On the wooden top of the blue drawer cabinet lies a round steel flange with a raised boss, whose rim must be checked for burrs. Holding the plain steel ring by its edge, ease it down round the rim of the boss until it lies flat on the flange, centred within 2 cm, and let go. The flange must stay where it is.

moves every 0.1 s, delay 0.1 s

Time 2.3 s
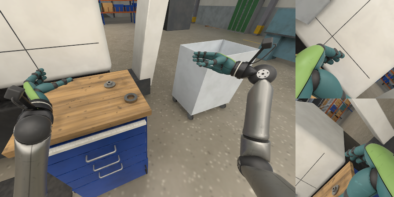C540 R555545371401503514514499599096t515488623i521606624m504606625r487607622l472604602e594612287 L410552346522496597596519479096t515512623i521394624m504394625r487393622l472396602e409630248

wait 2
Li501500500r500511501l500502501
Li502500500m501500500r500542494l502524507
Li502500500m502500500r502563467l506554496
Lr503550448l507560468
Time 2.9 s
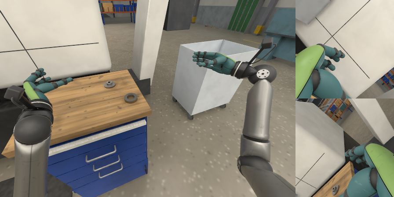C540 R555545371401503514514499599096t515488623i521606624m504606625r487607622l472604602e594612287 L410552346522496597596518479096t515512623i523395624m505394625r488439613l474424609e409630248

Ll505537455
Ll501510465
Ll500500486
Lr500499495l500499495
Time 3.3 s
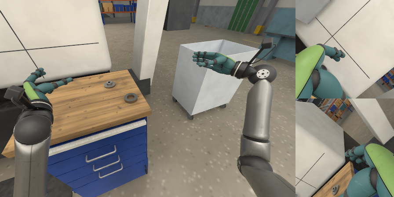C540 R555545371401503514514499599096t515488623i521606624m504606625r487607622l472604602e594612287 L410552346522496597596518479096t515512623i523394624m506394625r490461570l478461563e409630248

L504501502498501501500l501500497
L511503506495502502500r500500498
L519505511492504503500r500500499l500500499
L527508516489506505500
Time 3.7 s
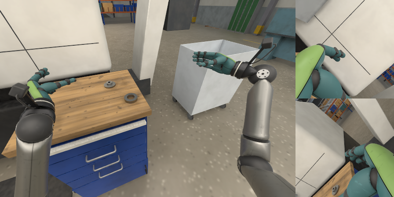C540 R555545371401503514514499599096t515488623i521606624m504606625r487607622l472604602e594612287 L414554349525503597595519475096t515512623i523394624m506394625r490460567l479461560e409629251

L532510519487507506500e494487522
L534511520486508506500
L533512520485508506500
L534513520485508506500
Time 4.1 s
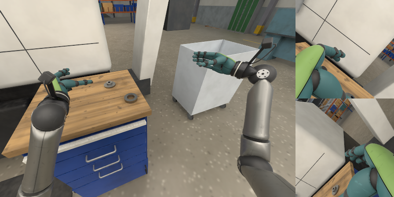C540 R555545371401503514514499599096t515488623i521606624m504606625r487607622l472604602e594612287 L429559357534525591590521461096t515512623i523394624m506394625r490460566l479461560e408623261

L534514520485508507500
L533515520485508507500e505484525
L533517520485508506500e506484524
L532518519485508506500
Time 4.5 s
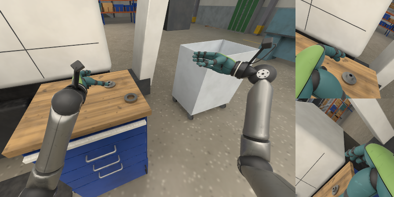C540 R555545371401504514514499599096t515488623i521606624m504606625r487607622l472604602e594612287 L444567365541547578582519446096t515512623i523394624m506394625r490460566l479461560e411617272

L532520519485508506500
L531521519485508506500
L530522519486508506500
L529524518486508506500e504481519
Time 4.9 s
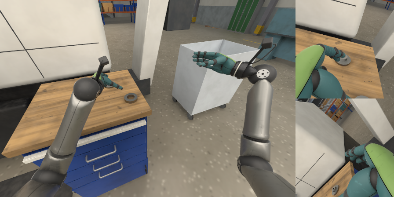C540 R555545371401504514514499599096t515488623i521606624m504606625r487607622l472604602e594612287 L458577373544567560573512433096t515512623i523394624m506394625r490460566l479461560e418611281

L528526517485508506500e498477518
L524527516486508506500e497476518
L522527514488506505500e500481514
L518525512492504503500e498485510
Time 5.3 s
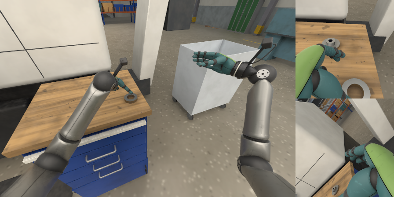C540 R555545371401503514514499599096t515488623i521606624m504606625r487607622l472604602e594612287 L469589379543581540565504424096t515512623i523394624m506394625r490460566l479461560e418602289

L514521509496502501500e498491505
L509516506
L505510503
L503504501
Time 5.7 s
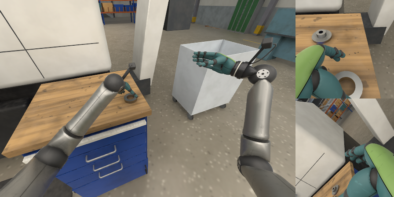C540 R555545371401503514514499599096t515488623i521606624m504606625r487607622l472604602e594612287 L474596382543583537563501423096t515512623i523394624m506394625r490460566l479461560e418600290

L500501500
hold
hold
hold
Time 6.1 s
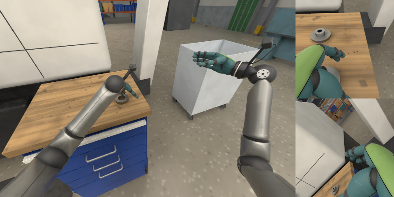C540 R555545371401503514514499599096t515488623i521606624m504606625r487607622l472604602e594612287 L474597382543583537563501423096t515512623i523394624m506394625r490460566l479461560e418600290

L499498500
L497492499
L492487499
L480491497500498501500
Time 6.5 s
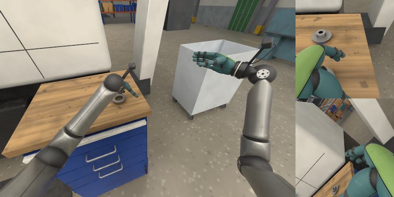C540 R555545371401503514514499599096t515488623i521606624m504606625r487607622l472604602e594612287 L472594382543583537564502423096t515512623i523394624m506394625r490460566l479461560e417599290

L470498495500495501500
L468503494500494500500
L473506495500495500500e483503490
L481508497500496500500
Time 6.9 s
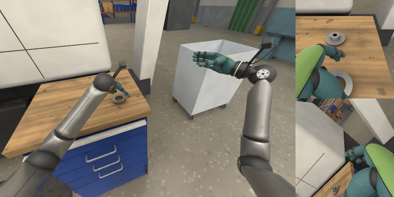C540 R555545371401503514514499599096t515488623i521606624m504606625r487607622l472604602e594612287 L460594380539583540569502428096t515512623i523394624m506394625r490460566l479461560e410600286

L488509498
L495505499500499500500
hold
L500500500
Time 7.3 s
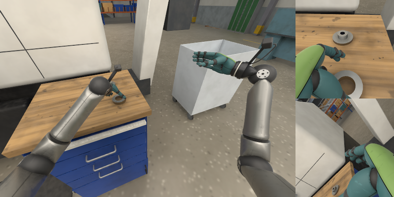C540 R555545371401503514514499599096t515488623i521606624m504606625r487607622l472604602e594612287 L456596379538583541571502429096t515512623i523394624m506394625r490460566l479461560e408601284

hold
L500502500
L500508500
L499515500
L499519500
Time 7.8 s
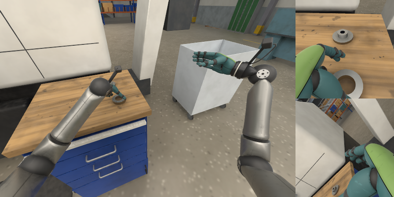C540 R555545371401503514514499599096t515488623i521606624m504606625r487607622l472604602e594612287 L456600379538583541571502429096t515512623i523394624m506394625r490460566l479461560e408603283

L500518500
L500514500
L500510500499500500500
L500505500
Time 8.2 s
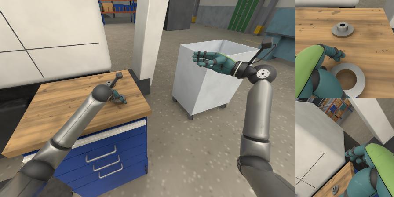C540 R555545371401503514514499599096t515488623i521606624m504606625r487607622l472604602e594612287 L456606379538583541571502429096t515512623i523394624m506394625r490460566l479461560e408606281

hold
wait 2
Lt500495501i500508501m500505500
hold
Lt500496501i501507500m500505500
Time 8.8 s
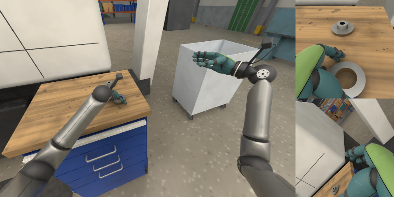C540 R555545371401503514514499599096t515488623i521606624m504606625r487607622l472604602e594612287 L456606379538583540571501429096t515509624i523400625m506397625r490460566l479461560e408606281

Lt500494500i501505500m500505500
Lt500494500i500505500m500505500
Lt500495500i500506500m500505500
Lt500495500i500506500m500505500
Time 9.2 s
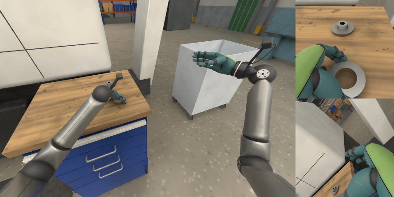C540 R555545371401503514514499599096t515488623i521606624m504606625r487607622l472604602e594612287 L456606379538583540571502429081t515502624i524407625m506404625r490460566l479461560e408606281

Lt500494500i500501500m500505500
Lt500494500i500499500m500505500
Lt500495500m500505500
Lt500499500m500505500
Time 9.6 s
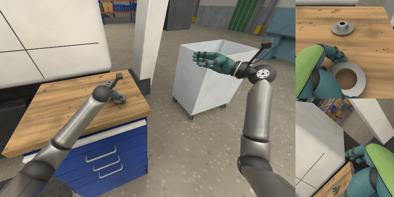C540 R555545371401503514514499599096t515488623i521606624m504606625r487607622l472604602e594612287 L456606379538583540571502429073t515496624i524407625m506410625r490460566l479461560e408606281

Lm500501500
Lt500486500i499508501m500506500r500500499l500500499
Lt501471498i499515501m500512499r500500497l501500497
Lt502461494i499520500m500518497
Lr500500497l501499497
Lt502462493i498519499m500518497r500500497l501500497
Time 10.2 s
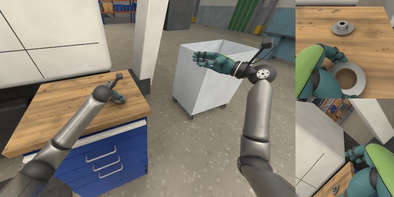C540 R555545371401503514514499599096t515488623i521606624m504606625r487607622l472604602e594612287 L456606379538583540571502429068t515494625i524410626m506411625r490460563l479461557e408606281

Lr500500497l500500498
Lr500500497l500500498
hold
Lr500499497l500499498
L499496500
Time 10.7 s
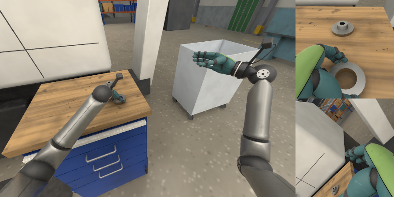C540 R555545371401503514514499599096t515488623i521606624m504606625r487607622l472604602e594612287 L456606379538583540571502429068t515494625i524410626m506411625r490460559l479460554e408606281

L499488501
L498478505t503463493m500519497r499499499l500499499
L495471510501499500500e500482513
L489471518500498500500
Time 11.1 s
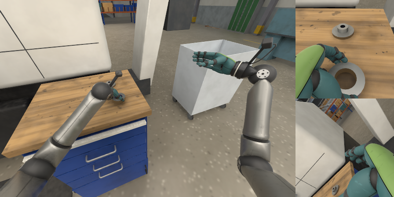C540 R555545371401503514514499599096t515488623i521606624m504606625r487607622l472604602e594612287 L456601381538583540571501429066t514492625i524412626m506410626r490459557l478459552e409602284

L482476528500497500500t504465493i499512499m501523495r500499499l500499499
L479484534500496500500
L477490537501496500500
L477495538501496500500
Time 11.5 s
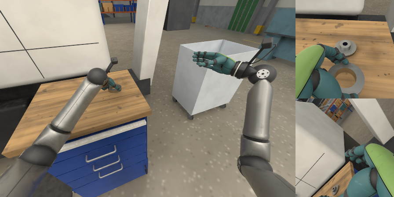C540 R555545371401503514514499599096t515488623i521606624m504606625r487607622l472604602e594612287 L448592393536583542574501433064t515491625i524416626m505409626r490458556l478458551e411593291

L477497538501495501500
L477499536501495501500
L479500532501496500500
L482502528501497500500
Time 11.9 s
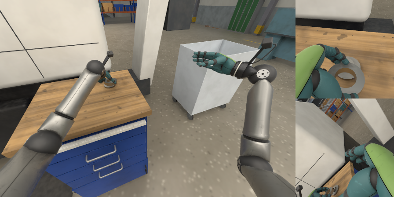C540 R555545371401503514514499599096t515488623i521606624m504606625r487607622l472604602e594612287 L438592410534583544578501438064t515491625i524416626m505409626r490458556l478458551e417584297

L487503523501497500500
L489504518
L492504513
L495503507
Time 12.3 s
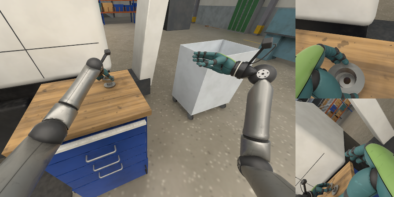C540 R555545371401503514514499599096t515488623i521606624m504606625r487607622l472604602e594612287 L432594419533583545580501440064t515491625i524416626m505409626r490458556l478458551e421578301

L499500503
hold
hold
hold
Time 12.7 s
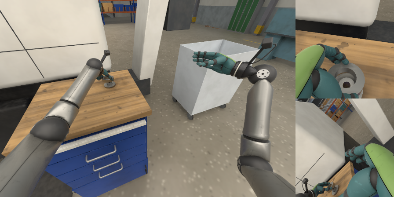C540 R555545371401503514514499599096t515488623i521606624m504606625r487607622l472604602e594612287 L432595420532583546580502440064t515491625i524416626m505409626r490458556l478458551e422578301

L500500498504500500500e492507496
L501502497507500499500e488515492
L501505497507500499500e491516492
L502506498505500499500e495512494
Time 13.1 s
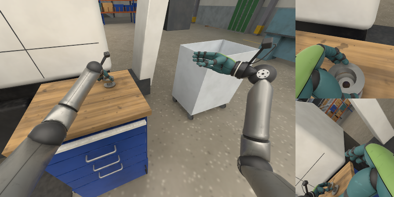C540 R555545371401503514514499599096t515488623i521606624m504606625r487607622l472604602e594612287 L432596420533579552580506441064t515491625i524416626m505409626r490458556l478458551e419583298

L501508499
L500509500
L500509500
L500508499
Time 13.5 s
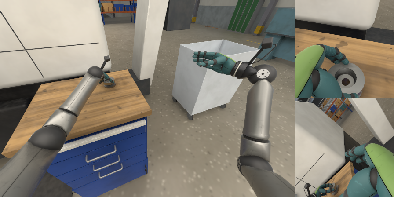C540 R555545371401503514514499599096t515488623i521606624m504606625r487607622l472604602e594612287 L432601420534578553580506441064t515491625i524416626m505409626r490458556l478458551e418585297

L500506499
L500504500
L500503500
L500502499
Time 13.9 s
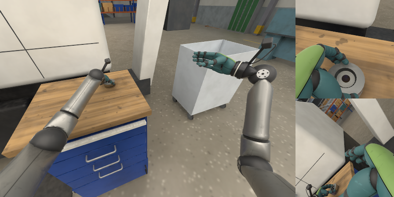C540 R555545371401503514514499599096t515488623i521606624m504606625r487607622l472604602e594612287 L432603420534578553580506441064t515491625i524416626m505409626r490458556l478458551e419587297

L500501499
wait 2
L500501500t501482499i499506500m501512499
Lt499500500i499500500m500501500
Lt500501500i500499500m500499500
Lt500501500i500498500m500499500
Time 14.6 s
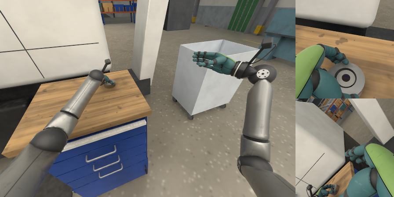C540 R555545371401503514514499599096t515488623i521606624m504606625r487607622l472604602e594612287 L432603420534577554580506441067t515494625i524415626m505407626r490458556l478458551e418587297

Lt500501500i500497500m500498500
Lt500502500i500496500m500498500
Lt500510500i500489500m501491500r500500503l501502502
L500501500t500513500i499483499m501488500r500501504l500501503
Lt500512499i499481497m501490499r500503505l501502505
Li499492499r500501505l500501504
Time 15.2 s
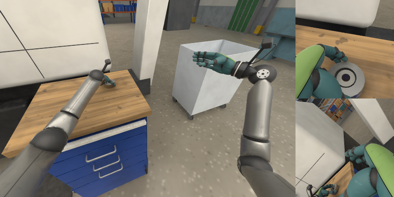C540 R555545371401503514514499599096t515488623i521606624m504606625r487607622l472604602e594612287 L432604420533578553580506441093t515506625i524400625m506396626r490459559l478459553e418587297

Li500500501r500500504
Lm500501500r500499503l500500502
Li500503501m500503500r500500502
Lm500504500r500500502l500500502
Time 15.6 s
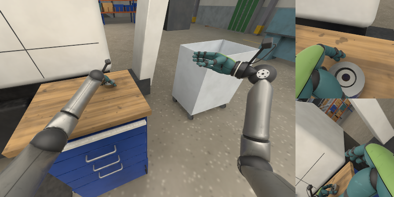C540 R555545371401503514514499599096t515488623i521606624m504606625r487607622l472604602e594612287 L432604420534578553580506441096t515509624i524397625m506396625r490460565l478460558e419587297

hold
Ll501500501
hold
L500496500t500503499i500497499m500496500
L500488499
L500478497i500497499
